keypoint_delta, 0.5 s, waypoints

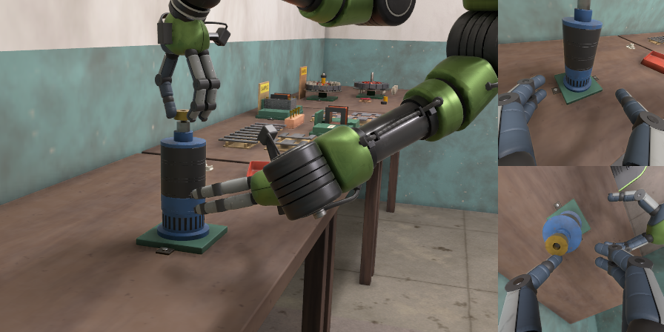R -97 129 940, 3 100 -3, 71 -4 -71, 48, tips 0 -37 146, 12 28 147, -12 28 146. L -19 252 892, -63 34 70, 75 0 67, 105, tips 0 62 146, 12 -60 147, -12 -60 147. Base. Camera 357, 1 23 97, 100 -2 0

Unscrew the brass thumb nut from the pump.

R524500527513500495489500505t500511499i500500500m500501500 L502499501503500502496500496t500500500i500500500m500500500 B500500500
